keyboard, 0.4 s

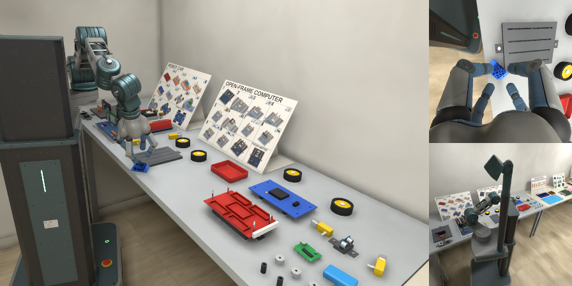R -248 484 1040, 5 96 27, 98 0 -20, 46, tips 0 -33 157, 33 0 157, 0 32 158, -33 0 158. Base. Camera 558, 2 39 92, 100 -5 0

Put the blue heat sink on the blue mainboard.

> f4 s1
